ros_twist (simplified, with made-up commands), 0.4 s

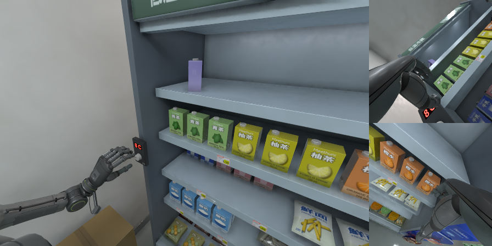R 568 -451 1437, 0 0 -100, 100 0 0, 114, tips 18 -13 147, 25 124 148, 5 125 149, -15 125 145, -33 123 122. L 454 596 1240, 99 -12 -5, -1 36 -93, 63, tips 18 -16 148, 25 -96 149, 5 -96 150, -15 -96 145, -33 -99 130. Camera 129 55 1682, 74 54 -40, 59 -81 0

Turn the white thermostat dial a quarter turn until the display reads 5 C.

right_twist: {linear: {x: 0.000, y: 0.000, z: 0.000}, angular: {x: 0.00, y: 0.00, z: 0.00}}
right_gripper: {position: 0.114}
right_thumb: {thumb_x: 0.000, thumb_y: 0.000, thumb_z: 0.000}
right_index: {index_x: 0.000, index_y: 0.000, index_z: 0.000}
right_middle: {middle_x: 0.000, middle_y: 0.000, middle_z: 0.000}
right_ring: {ring_x: 0.000, ring_y: 0.000, ring_z: 0.000}
right_little: {little_x: 0.000, little_y: 0.000, little_z: 0.000}
left_twist: {linear: {x: 0.003, y: 0.138, z: -0.129}, angular: {x: -0.42, y: -0.07, z: 0.21}}
left_gripper: {position: 0.062}
left_thumb: {thumb_x: 0.000, thumb_y: 0.000, thumb_z: 0.000}
left_index: {index_x: 0.000, index_y: 0.000, index_z: 0.000}
left_middle: {middle_x: 0.000, middle_y: 0.000, middle_z: 0.000}
left_ring: {ring_x: 0.000, ring_y: 0.000, ring_z: 0.000}
left_little: {little_x: 0.000, little_y: 0.000, little_z: 0.000}
